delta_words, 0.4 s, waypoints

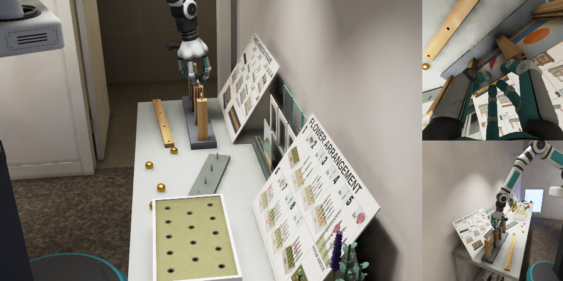R -57 613 1691, 16 99 3, 98 -16 10, 16, tips 0 -17 147, 35 -11 147, 9 13 147, -9 13 147, -35 -11 147. Base. Camera 784, -1 45 89, 100 2 0

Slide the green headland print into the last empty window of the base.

R right 4 up 42 near 7 close 1t500499500i500500500m500501500r500500500l500500500
